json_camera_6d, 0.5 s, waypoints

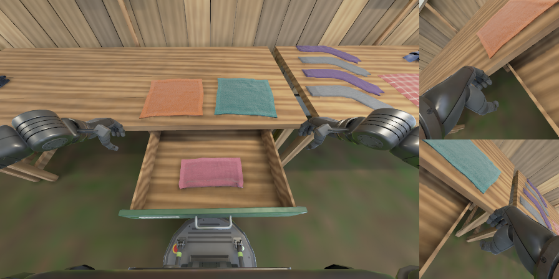R 361 1 526, 0 56 83, 0 -83 56, 46, tips 15 16 125, 21 77 125, 4 77 126, -12 78 122, -27 80 110. L -345 4 526, 0 56 83, 1 83 -56, 46, tips 15 -16 124, 21 -77 125, 4 -78 125, -12 -78 122, -28 -80 109. Base. Head 0 47. Camera 1263, 0 -56 -83
{"right": {"position": [0.361, 0.001, 0.526], "rotation": [-1.000, 0.004, 0.001, -0.003, -0.827, 0.562], "gripper": 0.046, "thumb": [0.015, 0.016, 0.125], "index": [0.021, 0.077, 0.125], "middle": [0.004, 0.077, 0.126], "ring": [-0.012, 0.078, 0.122], "little": [-0.027, 0.080, 0.110]}, "left": {"position": [-0.345, 0.004, 0.526], "rotation": [1.000, -0.011, 0.002, 0.010, 0.828, -0.561], "gripper": 0.046, "thumb": [0.015, -0.016, 0.124], "index": [0.021, -0.077, 0.125], "middle": [0.004, -0.078, 0.125], "ring": [-0.012, -0.078, 0.122], "little": [-0.028, -0.080, 0.109]}, "base": [0.000, 0.000, 0.000], "head": [-0.001, 0.822]}

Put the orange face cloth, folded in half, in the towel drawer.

{"right": {"position": [0.220, -0.106, 0.535], "rotation": [-0.999, 0.030, -0.024, -0.038, -0.824, 0.566], "gripper": 0.046, "thumb": [0.015, 0.016, 0.125], "index": [0.021, 0.078, 0.125], "middle": [0.004, 0.078, 0.125], "ring": [-0.012, 0.077, 0.122], "little": [-0.027, 0.080, 0.110]}, "left": {"position": [-0.327, -0.096, 0.537], "rotation": [0.999, -0.031, 0.016, 0.034, 0.825, -0.564], "gripper": 0.046, "thumb": [0.015, -0.017, 0.124], "index": [0.021, -0.077, 0.125], "middle": [0.004, -0.078, 0.125], "ring": [-0.013, -0.077, 0.121], "little": [-0.028, -0.079, 0.110]}, "base": [0.000, 0.000, 0.000], "head": [0.001, 0.821]}
